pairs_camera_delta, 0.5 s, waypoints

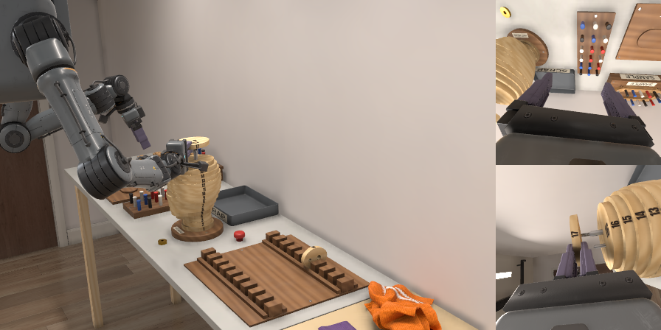R -187 -54 1933, 19 -31 93, 4 95 31, 13. L -358 -82 2151, 36 85 39, -33 -27 90, 94. Base. Camera 818, -4 -95 -30

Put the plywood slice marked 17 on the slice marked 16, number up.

R: position x=+1 y=+29 z=+9 rotation rx=+0.1 ry=+0.1 rz=+0.0 grip=+11 | L: position x=+0 y=+0 z=+0 | base forward=+0 left=+0 turn_left=+0.0
